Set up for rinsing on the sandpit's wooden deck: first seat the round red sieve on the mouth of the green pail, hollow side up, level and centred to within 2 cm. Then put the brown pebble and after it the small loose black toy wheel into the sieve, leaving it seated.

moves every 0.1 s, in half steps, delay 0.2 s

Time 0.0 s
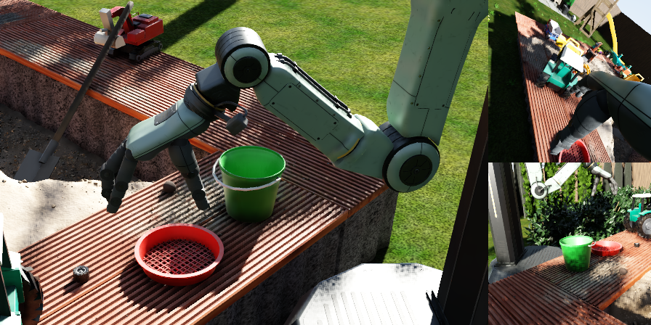C529 R476641465500600500400500492115t519487648i527625649m505626650r484626645e575631492

hold
R494514517500502498500t500503501i500496501m500496500r500496500
R483536542499506494500t500507501i500493501m500493500r500493500
R475552564499510492500t500510501i500491500m500490500r500490500
R469560577499512490500t500510500i500491500m500490500r500490500
R468564583499512488500t500510500i500491500m500490500r500490500
R468564585499514488500t500510500i500490500m500490500r500490500
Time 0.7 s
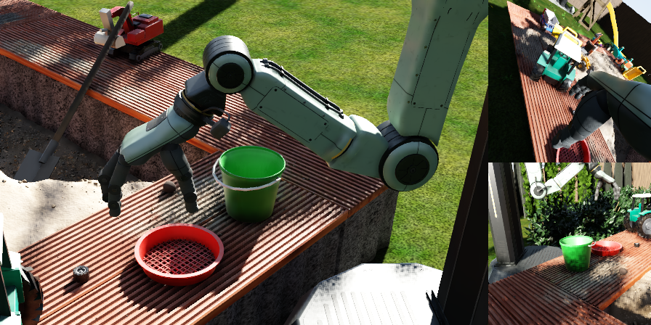C529 R472649475505600499400505497100t520496649i527615650m505617650r484617645e575631493

R466564585499516488500t500511500i500490500m500489500r500490500
R464562584499516488500t500511500i500490500m500489500r500489500
R466562583502514486500t500510500i500490500m500489500r500489500
R466562583502514486500t500509500i500489500m500489500r500489500
R466564585501516488500t500509500i500489500m500489500r500490500
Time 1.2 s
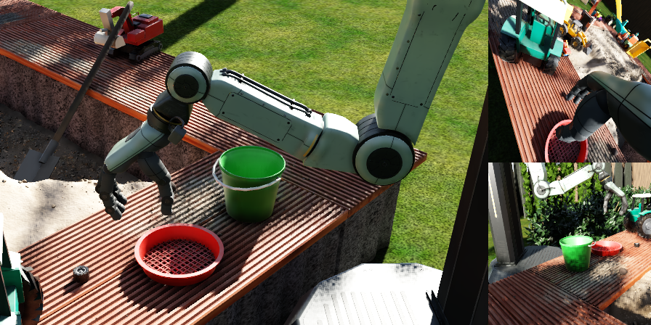C529 R464667499518598495402519510067t520513649i527599650m505599650r484600645e567630495

R468564585501514488500t500508500i500495500m500495500r500495500
R468566583501512488500t500502500i500496500m500497500r500496500
R469568581501512490500t500503500r500498500
R476566568501510494500i500497500m500498500
R486562551502506496500t500507499i500496499m500497499
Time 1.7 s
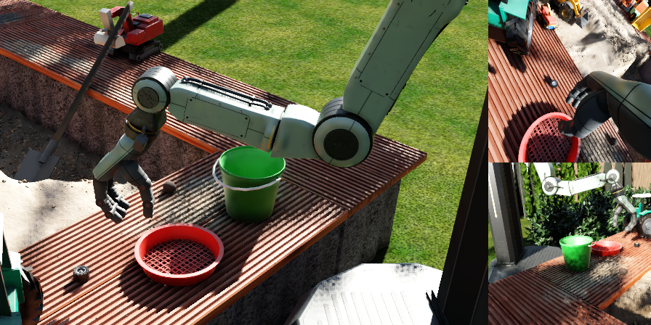C529 R456686522531595491408532522045t520523649i527587650m505588650r484588645e552626502

R494544532t500501500i500501500m500499500
R499518512i500502500m500501500
hold
hold
R502504498t500501500
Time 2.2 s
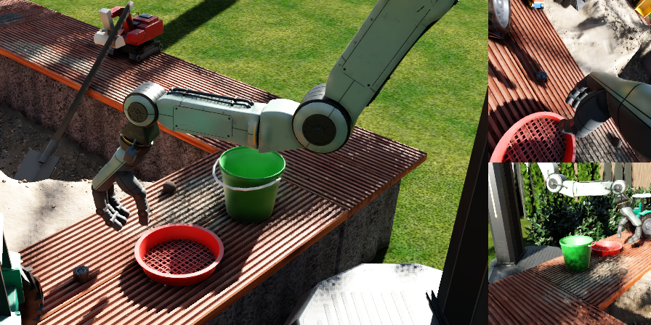C529 R453697532533594490410535526041t519526649i527586650m505586650r484587645e544622507

R510530497t500504500i500496500m500496500r500496500
R523554497t500506500i500495500m500495500r500495500
R525558497t500505500i500495500m500495500r500495500
R518548498t500505500i500495500m500495500r500495500
R510532497t500504500i500495500m500495500r500495500
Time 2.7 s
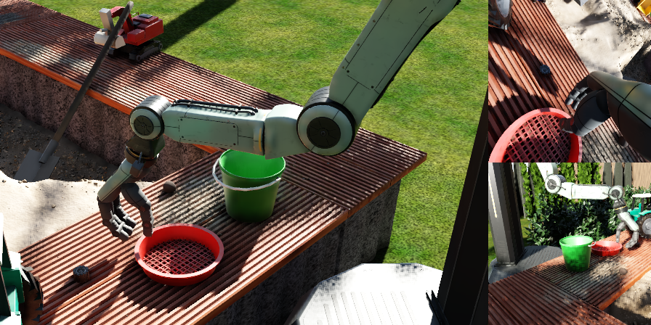C529 R457705531533594491410535526033t520531649i527583650m505583650r484583645e546623506

R506518499t500504500i500495500m500495500r500495500
R502508498t500504500i500495500m500495500r500495500
R502502500t500505500i500495500m500495500r500495500
Rt500505500i500495500m500495500r500495500
Rt500505500i500495500m500495500r500495500
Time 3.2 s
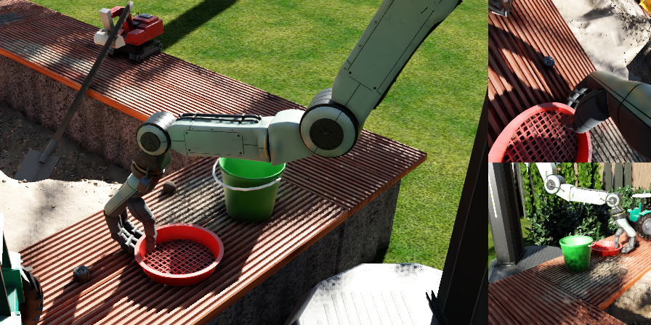C529 R459711531533594491410534526018t520537649i527575650m505575650r484575646e547624506

Rt500505500i500495500m500495500r500495500
Rt500505500i500494500m500495500r500495500
Rt499505500i500494500m500495500r500495500
Rt499505500i500494500m500495500r500495500
Rt500505498i500497498m500499499r500495500
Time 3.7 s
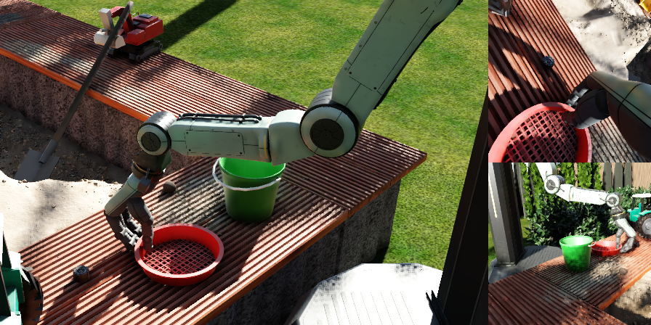C529 R459711531533594491410534526003t520545649i527566650m505567650r484567646e547624506

Rt502515494i500492496m500497498r500496500
Rt503525489i499487494m500494496
Rt503527488i499485493m500493496
Rt503525489i499484493m501492496r500499500
R500498500
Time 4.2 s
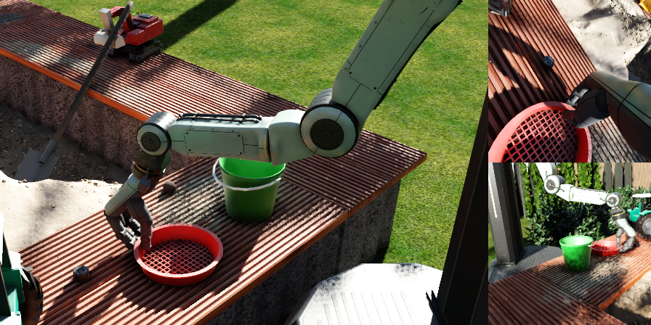C529 R459711531533594491410534526000t520548648i527565650m505565649r484561646e547624506

R500494500
R500482500
R500466500
R502440502498502500500
R504418504498504500500
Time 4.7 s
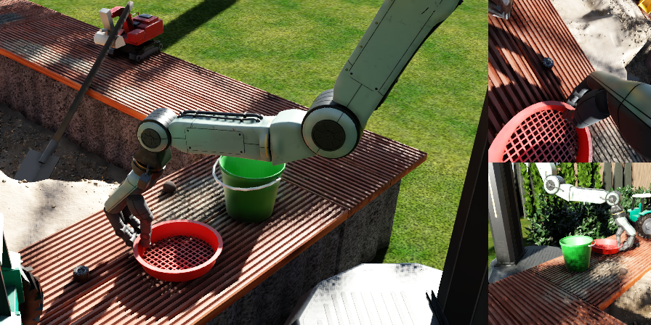C529 R459708531533594491410534526000t520549648i527565650m506565649r484560646e548624506

R509408513500508500500
R515406524500512500500
R524410537500514500500
R531416548498514502500
R542432559498514502500
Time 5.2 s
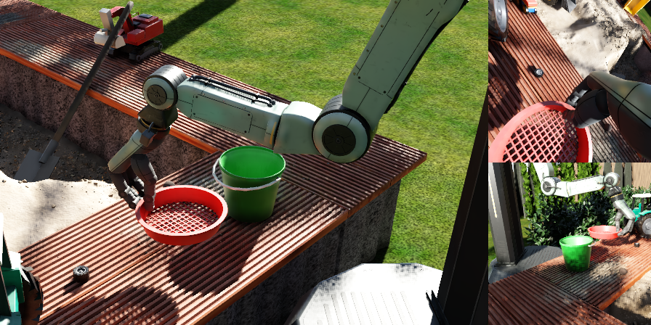C529 R461685534530595489411532533000t520549648i527565650m506565649r484560646e552626505

R548446570500514500500
R554460577500516500500
R555472581498516500500
R557484583498516500500
R559490585500516500500
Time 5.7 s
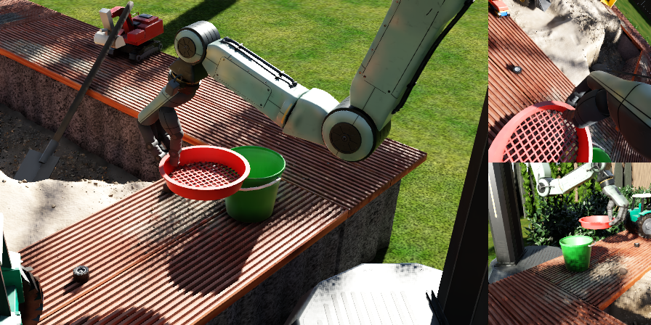C529 R474670552526595484416530545000t520549648i527565650m506565649r484560646e558627509

R559496585502514500500
R559498583502514500500
R557500583500512502500
R555506579500512502500
R543514563
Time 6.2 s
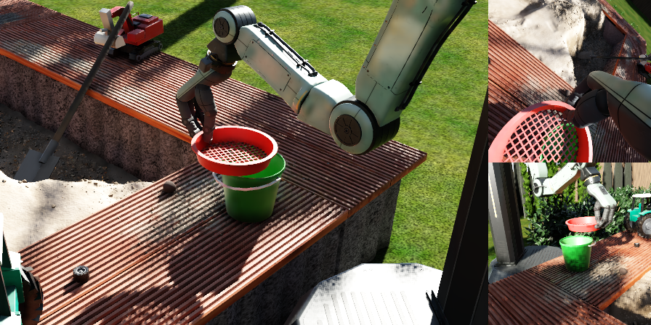C529 R490668575521595479423529556000t520549648i527565650m506565649r484560646e562627514

R529520544502504498500
R516516522
hold
hold
hold
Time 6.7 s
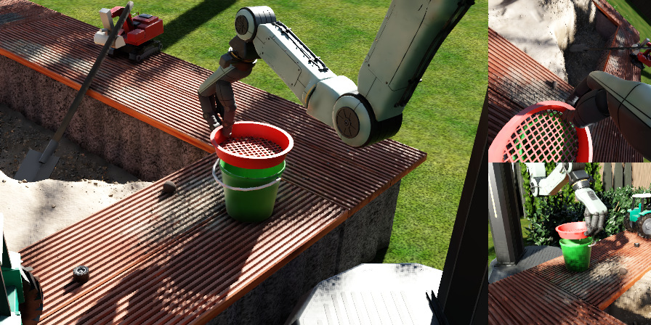C529 R499672588520596478426529560000t520549648i527565650m506565649r484560646e564626519

hold
R504516502504500500500
R506530503506500499500
R506530501
R502520502
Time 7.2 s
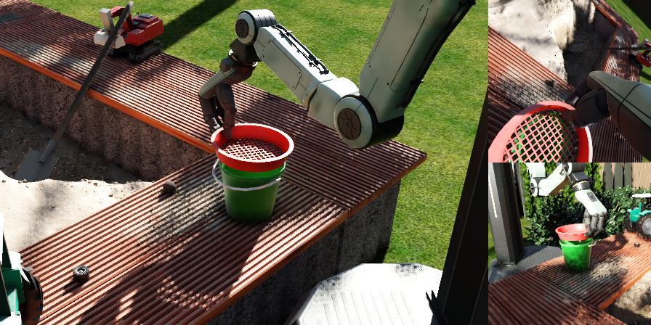C529 R499674588520596480426528561000t520549648i527565650m506565649r484560646e565627518

Rt504524490
R500502500
hold
hold
R500500500t502512496i500492497m500496498
R500502500t499500500i500499500m500499500
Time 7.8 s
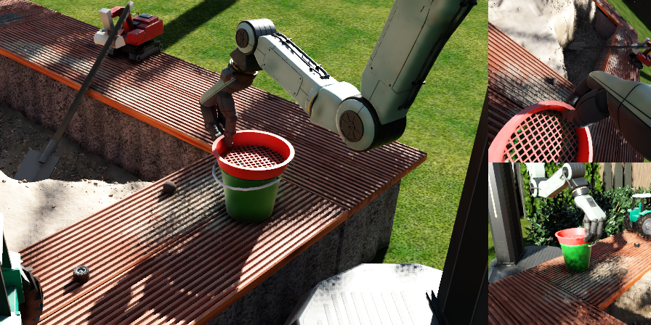C529 R500678588521596481426528561000t520549648i527565650m506565649r484560646e565627517

Rt500499500i500501500m500501500r500501500
hold
Rt500500499i500501499m500501499r500502500
Ri500501500m500502500r500502500
Rt500496500i500505500m500505500r500506500
Rt500490500i500509500m500508500r500508499
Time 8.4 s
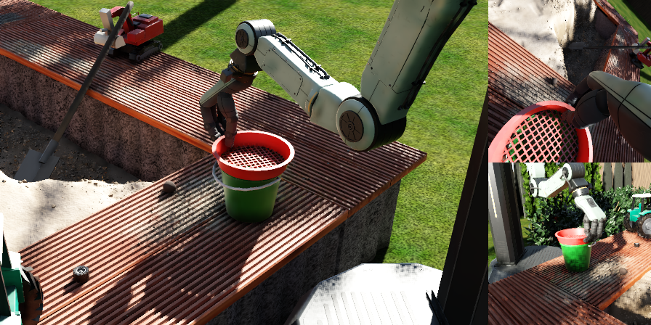C529 R500678588521596481426528561002t520546648i527567650m506567649r484562646e565627517

Rt500488501i500511500m500511501r500513500
R498496500t500488501i500511501m500511501r500515500
R494480503t500489500i500511500m500511500r500510500
R483464510t500489500i500511500m500511500r500511500
R456458517502502502500t500489500i500511500m500511500r500512500
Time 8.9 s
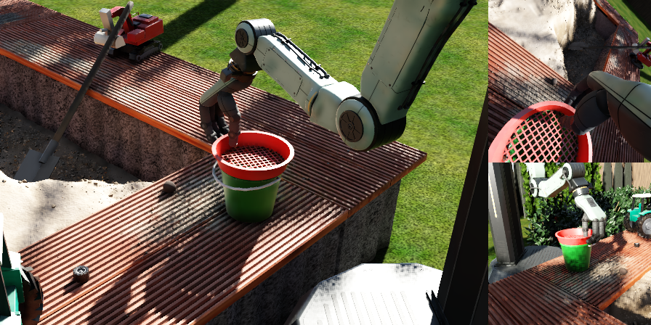C529 R500677588521596481426528561030t520532649i528581650m505581650r484579645e565627517

R429466520504502504500t500489500i500510500m500511500r500513500
R411492520506500505500t500491500i500508500m500508500r500512500
R405518519507500507500t500494500
R410540514507502507500
R420558511507502509500
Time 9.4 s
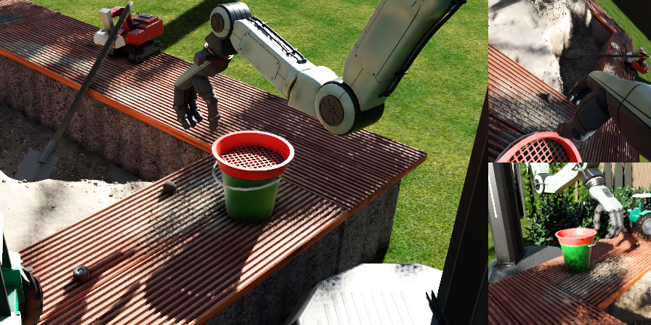C529 R482671594518597484426524562062t520516649i528597650m505597650r484597645e556623524

R441578505509500509500
R462590502509500509500
R480586498
R496572496504502504500
R502542496
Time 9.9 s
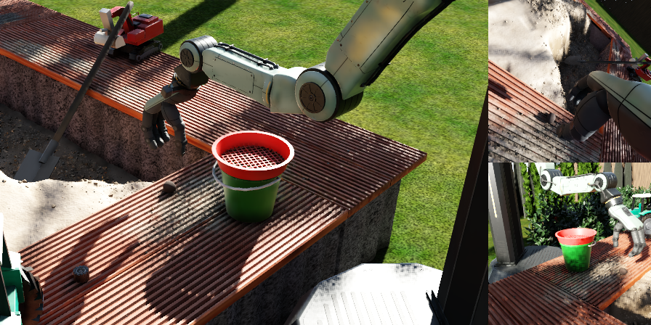C529 R465690596512599490425516564064t520514649i528598650m505598650r484599645e547618528

R504516498
R502502500
hold
R500506498t500504500i500498500m500498500r500498500
R504530496t500507500i500495500m500495500r500495500
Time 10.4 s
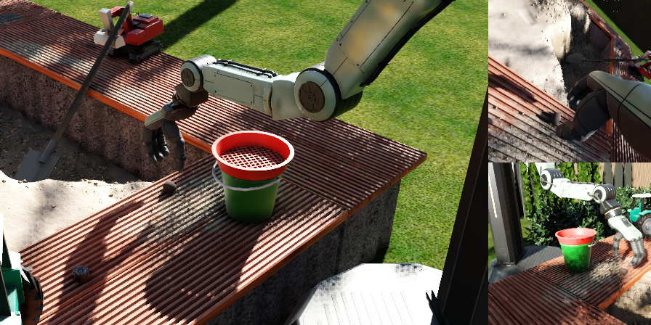C529 R465698596510599491425514565064t520514649i528598650m505598650r484599645e546618528

R507556493t500510500i500492500m500492500r500492500
R509560493t500511500i500490500m500490500r500490500
R507548495t500510500i500489500m500489500r500489500
R504532496t500509500i500489500m500489500r500489500
R502518498t500509500i500489500m500489500r500489500
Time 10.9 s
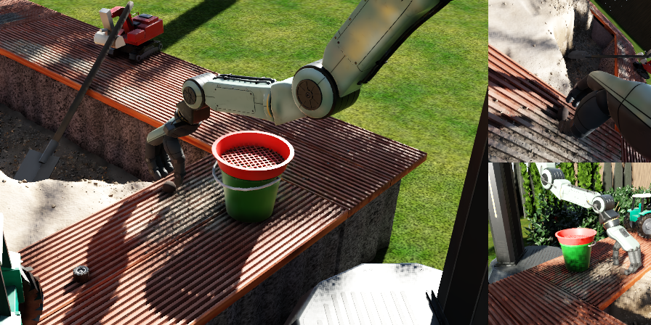C529 R466709594511599491425514565042t520526649i528587650m505588650r484589645e545618529

R500508500t500510500i500494500m500490500r500490500
Rt500498500i500499500m500495500r500495500
Rt500502499i500497499m500500499r500495500
Rt500507498i499494498m500500499r500496500
Rt501513497i499492498m500499499
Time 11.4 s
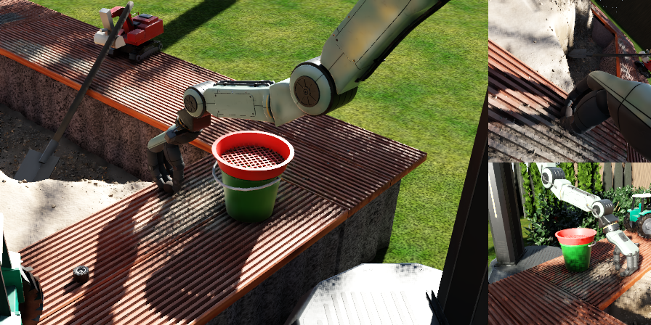C529 R467712594510599491425514565025t520532649i528578651m505574650r484574646e544617530

Rt501514496i499491498m500497499
R500498500i500491498
R500482500
R500462500i500490497
R498436502t501507499m500497499r500499500
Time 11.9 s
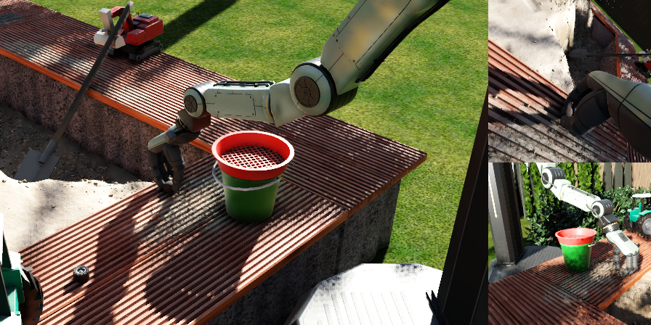C529 R467712594510599491425514565021t519535648i527577650m505574649r484570646e544617530

R498416502500502500500i500499500m500499500r500502500
R502406500500504500500t500501500i500499500m500499500
R506422499500504500500t499494502i500504502m500500501
R504462498t499493502i500505502m500502501
Rt500499501i500501501m500500501
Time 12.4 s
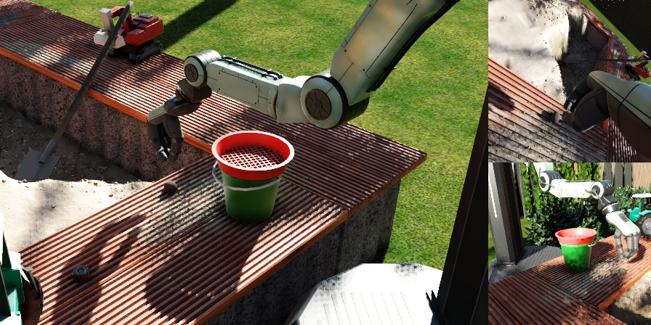C529 R467691594509599491426513566005t520545646i527568648m505571649r484572646e549620525

R498500500t500499501i500500501
Rt500501500i500499500m500499500
R500500500t500498501i500502500m500502500r500502500
R500506500t500495501i500505500m500506500r500505500
R500514500502500502500t500491500i500509500m500509500r500508500
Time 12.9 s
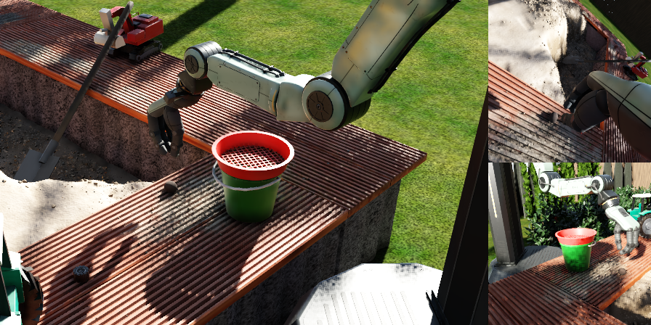C529 R467689594510599491427513567012t520541648i527571650m505571650r484572646e550621524

R498520502504500502500t500489500i500510500m500510500r500510500
R498522502504500504500t500489500i500511500m500510500r500511500
R496524502504500504500t500489500i500511500m500510500r500511500
R498526500504500504500t500489500i500511500m500511500r500511500
R498524500504500502500t500489500i500511500m500511500r500510500
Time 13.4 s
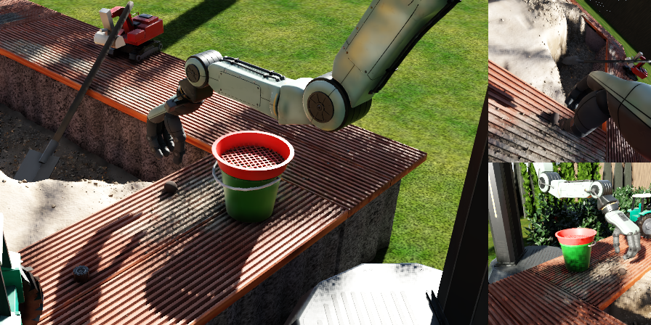C529 R467694594507599493426510567039t519527649i527585650m505586650r484586646e550621524

R500520500504500502500r500507500
R498512500
R500504500
R500500500
hold
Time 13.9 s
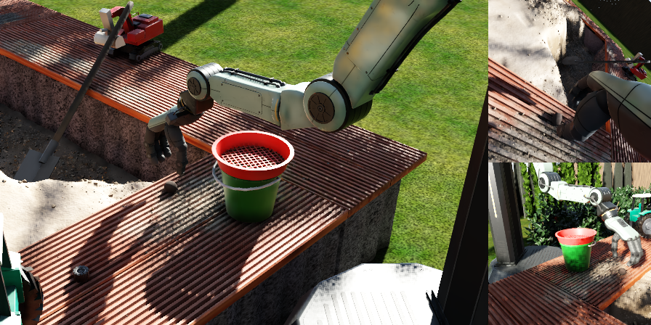C529 R466699595505600496426507567064t519515649i527598650m505598650r484598646e551621524

Rt500503500i500499500m500499500r500499500
R502522498t500507500i500496500m500496500r500496500
R504552498t500509500i500492500m500493500r500492500
R504562498t500510500i500490500m500490500r500490500
R502552498t500510500i500490500m500489500r500490500
R502538496t500509500i500490500m500489500r500490500
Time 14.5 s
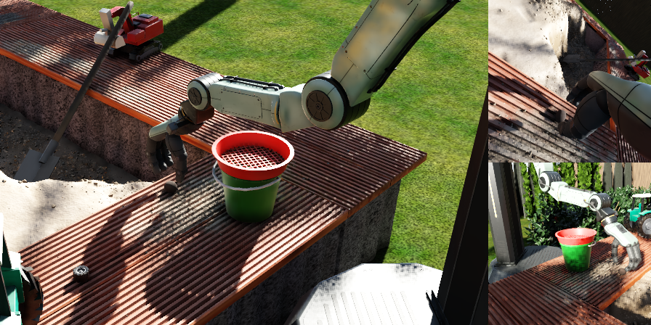C529 R467706594506600495426507567051t519522649i527592650m505592650r484593646e550621525

R500522498t500509500i500489500m500490500r500489500
R500510500t500510500i500489500m500490500r500489500
Rt500500499i500499500m500499500r500494500
Rt501504498i500498498
Rt501509497i500495498m500501499
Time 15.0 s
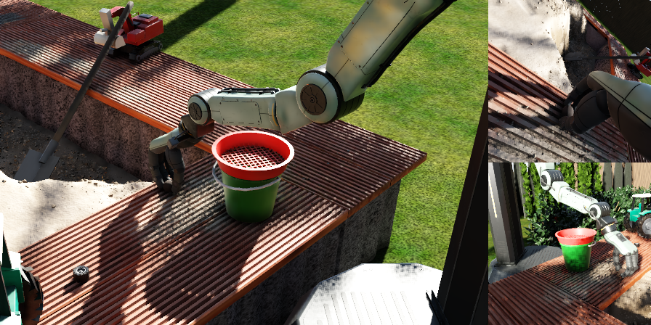C529 R466713594505600496426506567025t519533649i527578651m505576650r484575646e547619527

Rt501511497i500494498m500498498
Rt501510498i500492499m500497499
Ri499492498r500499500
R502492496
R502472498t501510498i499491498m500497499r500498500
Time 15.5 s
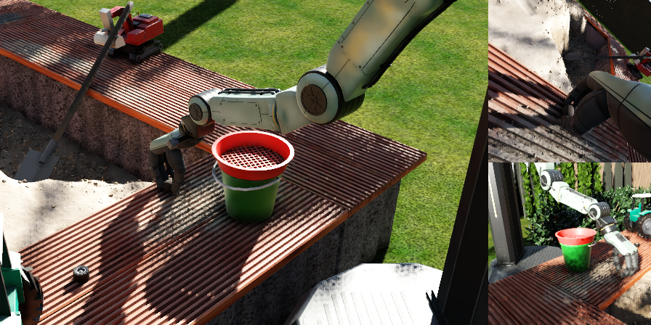C529 R467713594505600496426506567024t519535648i528579650m505578649r484575646e547619527

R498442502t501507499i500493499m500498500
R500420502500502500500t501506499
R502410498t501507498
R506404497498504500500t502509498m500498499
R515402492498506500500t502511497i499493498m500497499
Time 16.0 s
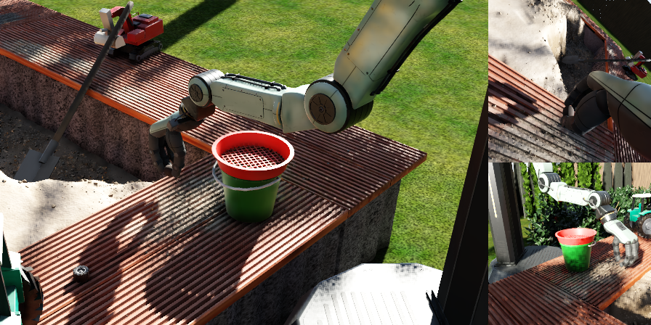C529 R467699594505600496427506568023t519535648i527578650m505577650r484573646e551622523

R526404487500506498500
R538412480500504498500t501512497i500491498m501496499r500499500
R552422472498506498500
R564438465498506498500
R575456460498506500500
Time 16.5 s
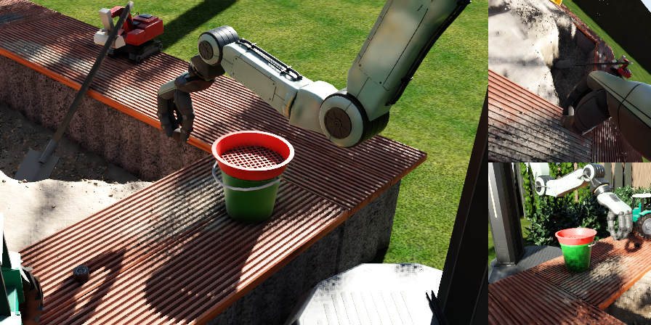C529 R474674590504600496430506571022t520536648i528578650m505577650r484572646e558625517

R584474455498506500500
R588488452498506498500
R586502451498504498500
R586516455498504498500
R573536462498504498500
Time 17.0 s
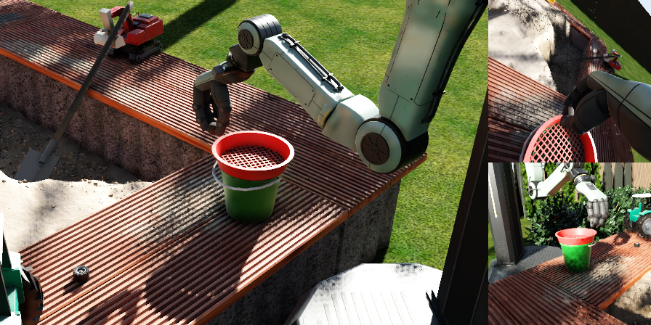C529 R496665578504600495434506575022t520535648i528577650m506577650r484572646e573630504

R554556470500504498500
R532556482t501509498i499493498m500497499
R513544493t501507499i499494498
R502526500
Rt501508498
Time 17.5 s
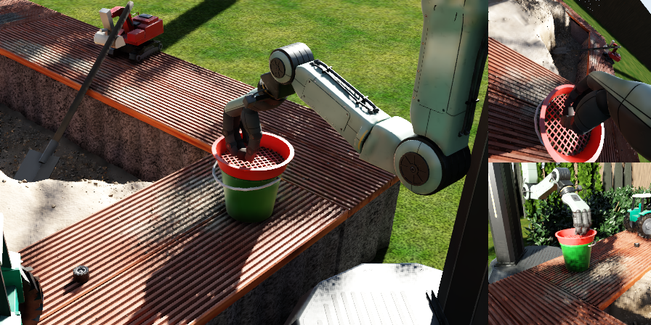C529 R510676570504600495437506577023t520535648i528577650m505577650r484572646e587631490

Rt501509498
hold
R500500500t501508498m500498499
R500502500t500503499i500498499m500499499
Rt500499500i500501500m500501500
R500502498r500501500
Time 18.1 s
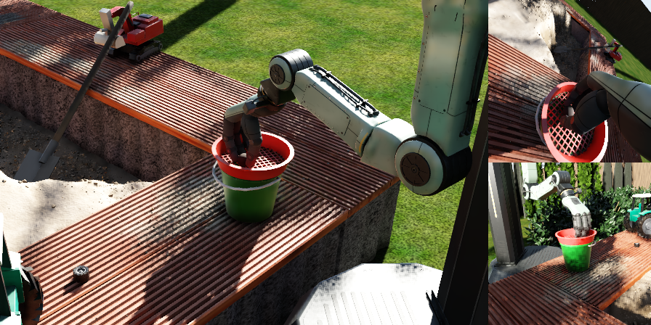C529 R510679570505600495437507577023t520534649i528577650m505576650r484572646e587631489

Ri500501500m500501500
R500500500t500499500i500501500m500501500r500502500
Rt500498500i500502500m500502500r500503500
R498484500t500494500i500505500m500506500r500507500
R496464500t500492500i500508500m500509500r500510500
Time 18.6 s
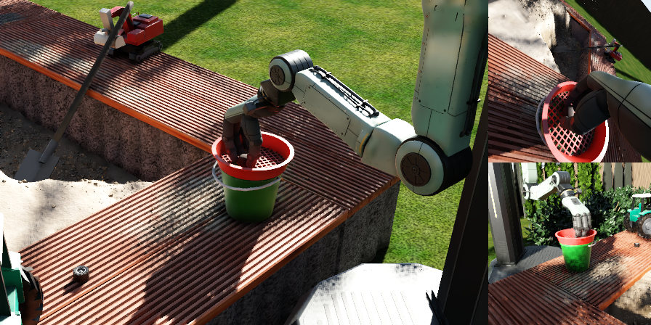C529 R510679570505600495437507577027t519533649i528579650m505578650r484573646e587631489

R479448490500496500500t500490500i500510500m500511500r500511500
R459440473500492500500t500490500i500510500m500511500r500511500
R441456457500488502500t500490500i500510500m500510500r500512500
R426482443500486502500t500491500i500509500m500509500r500513500
R421502437500484502500r500510500
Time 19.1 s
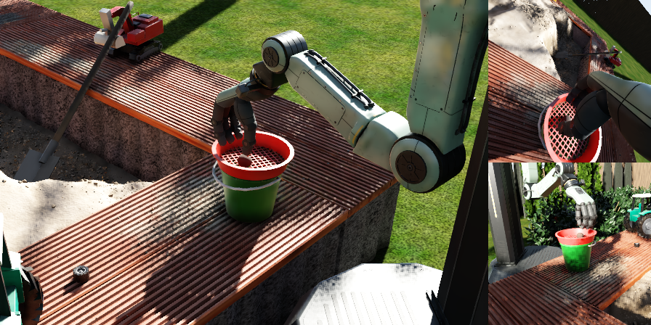C529 R504667566504600496434506574054t519520649i528593650m505593650r484589646e585631492

R419516436500482502500
R422526439500482502500
R422528439500482504500
R422530439500480504500
R423532437500480504500
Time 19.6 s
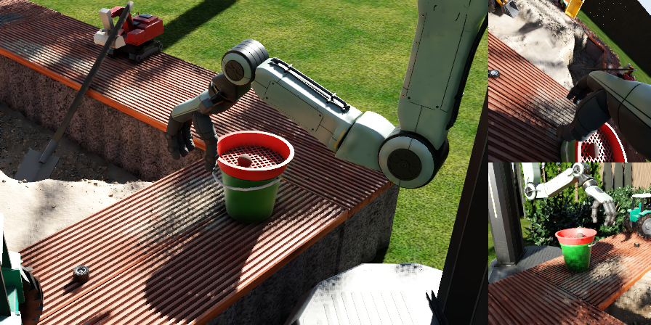C529 R482670549504600497422505563068t519513649i528600650m505600650r484601646e581631495

R422532439500480504500
R422532439500480504500
R423532437502480504500
R424532439502480504500
R424534439500482504500
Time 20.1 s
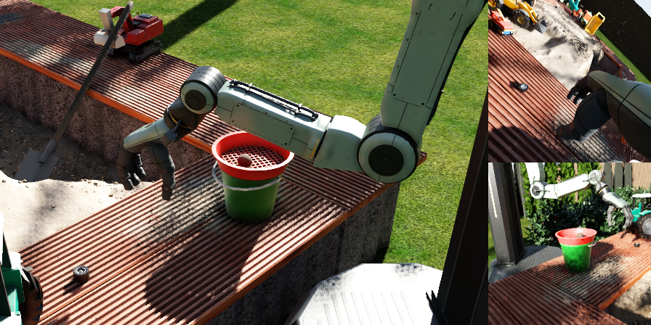C529 R460678532503600499412503547068t519513649i528600650m505600650r484601646e571630498

R424536439500482504500
R426540441500484502500
R428546443500486502500
R443552455500490504500
R461554471500494504500
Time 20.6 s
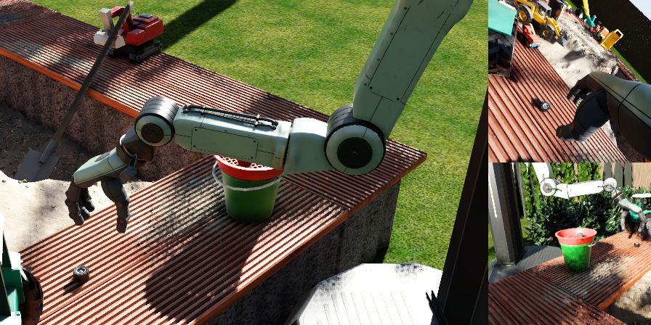C529 R439689515502600500405502532068t519512649i528600650m505600650r484601646e556627498

R480540486
R493516495
hold
hold
R502502502
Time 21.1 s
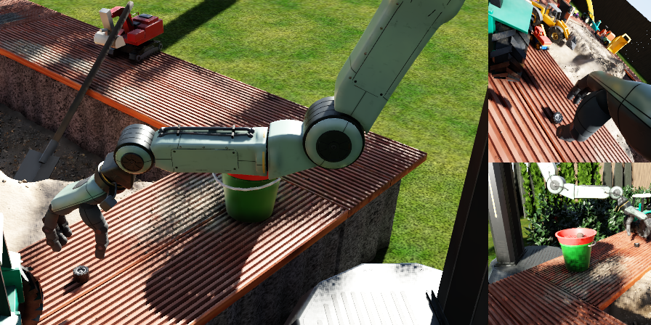C529 R432698509500600500404500528068t519512649i528600650m505600650r484601646e546624497

hold
hold
R500500502
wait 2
R500532500t500503500i499499500m500499500r500499500
R498560498t500506500i499496500m500496500r500496500
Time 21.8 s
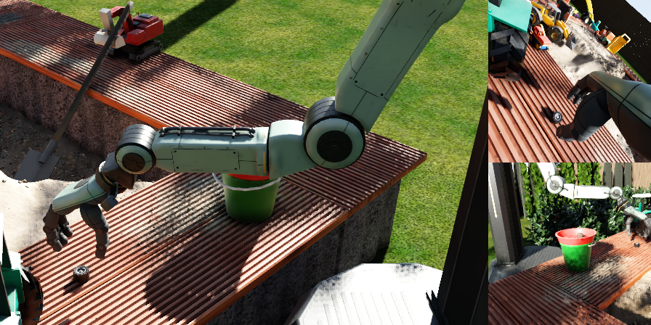C529 R432698509500600500404500528068t519512649i528600650m505600650r484601646e546624497

R500564498t500509500i500493500m500493500r500493500
R500550498t500510500i500490500m500490500r500490500
R500532500t500510500i500490500m500489500r500489500
R500518500t500510500i500489500m500489500r500489500
R500508500t500509500i500489500m500490500r500490500
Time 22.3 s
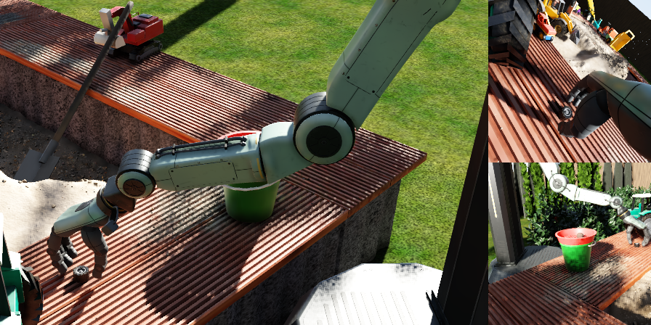C529 R432712509500600500404500528049t519523649i527591650m505591650r484591646e542623498

Rt500510500i500489500m500490500r500490500
Rt500510500i500494500m500490500r500494500
Rt500498500i500499500m500495500r500494500
Rt501503498i500496498m500500499r500494500
Rt501509497i500493498m500500499
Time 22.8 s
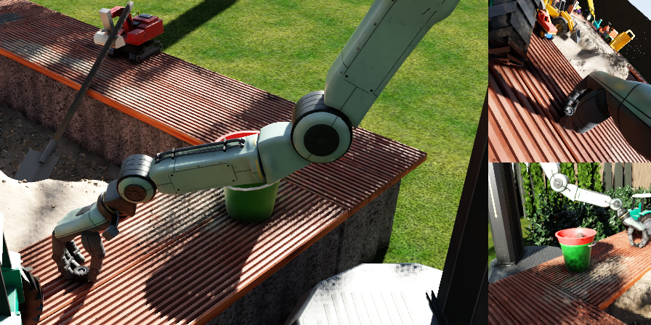C529 R432713509500600500404500528025t519533650i527579651m505577651r484577646e541622498

Rt501512497
Rm500498499
Rt501509498
R498498500i500493498
hold
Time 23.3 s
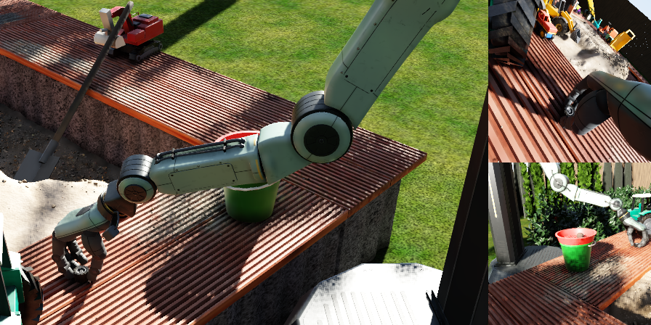C529 R432713509500600500404500528024t519534648i527578650m505577650r484571646e541622498

hold
hold
R506478503
R511456507
R526446519
